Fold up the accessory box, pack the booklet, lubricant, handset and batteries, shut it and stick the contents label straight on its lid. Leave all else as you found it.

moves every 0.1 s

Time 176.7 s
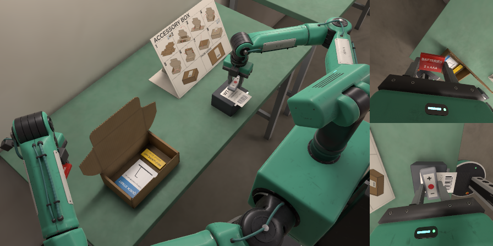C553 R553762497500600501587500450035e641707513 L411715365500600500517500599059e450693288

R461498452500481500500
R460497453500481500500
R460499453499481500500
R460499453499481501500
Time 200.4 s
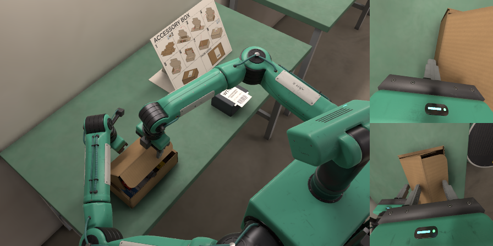C553 R471753409488599510576515436058e557691452 L441774423517597519576499435000e442741323

R499507503503500503500 L515510499
R497509504504500504500 L508502496
R497512503505501506500
R499514502505501506500
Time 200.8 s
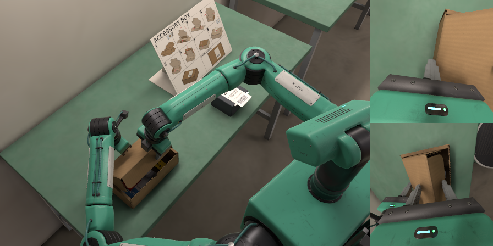C553 R470757410482597515574524437055e557692452 L442775422516597520576501435000e443743321

R502515500504500505500
R503517499503500504500
R503517499502500503500
R503517499500500501510 L502501498
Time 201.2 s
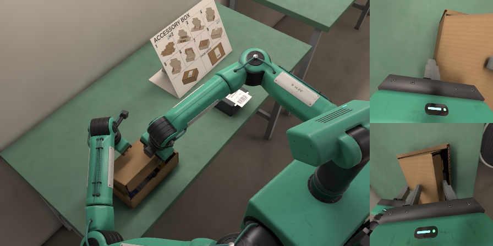C553 R471762409478596518573529438056e557694453 L442775422516597521576501435000e443743321

R504516498497500497500 L498498497
R504514498494500493532 L490494496
R505510497491501489500 L481489496
R506506496490501488500 L473483491497499502500
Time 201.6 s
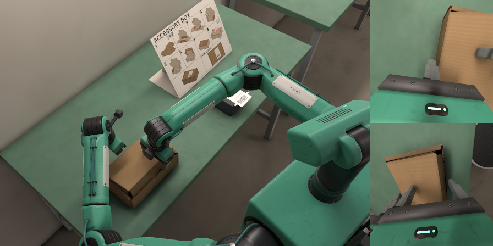C553 R473768408489599509575514436090e557699452 L436772421516597520576500435000e442742321

R505506497491500489500 L466475479492497506500
R504506498493500492500 L463468468488495510500
R503506498494500493500 L463467462486494511500
R503506499495500494500 L468468458488492509515e487462482
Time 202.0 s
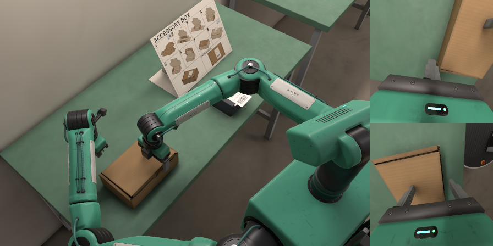C553 R473770407501600499576499435090e555703451 L420760407502600503581500441000e438731319

R502506499 L477471451494490505500e487466464
R502505499499500498500 L484473446498489502522e491476454
R502505499 L489476445499489500500e495479452
R502505500499500499500 L492481456500491500500e498483461
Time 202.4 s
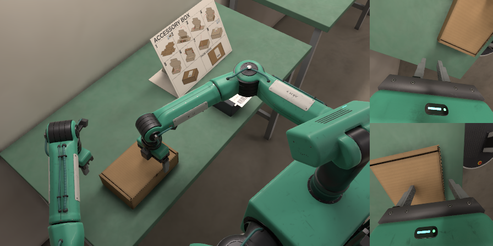C553 R473772407503600498576496435090e554705450 L413751387499600500588501453030e434719300

L497489476
L501496493
L501499500
hold
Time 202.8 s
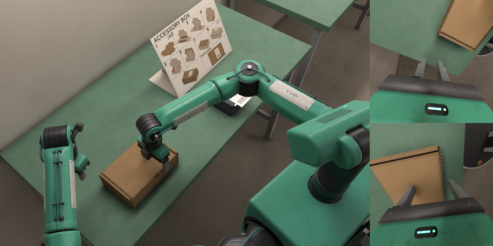C553 R473772407502600497576497435089e554705451 L412748381499600500590501457030e434717294

hold
hold
R505485502
R511469506500500500493
R525471517503500504500 L502498500500499500500
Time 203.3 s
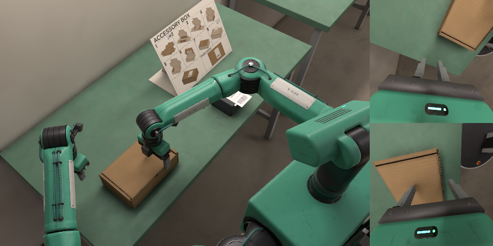C553 R475766409502600498576497435086e556701452 L412748381500600500590501457030e434717294

R540486528507500508490 L503498499
R548494534508500509500
R549496535508500509494
R548496535508500509500e554488531
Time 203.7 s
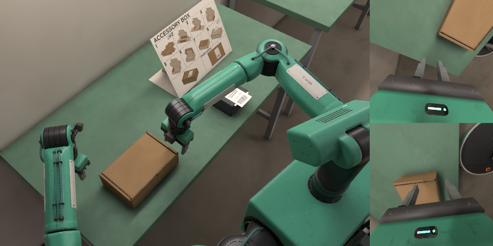C553 R494762422489599509576514436070e576695468 L412748381500600500590501457030e434717294

R548496534508500509494
R548496534508501509500
R549496535508501509493
R549496535508500509500
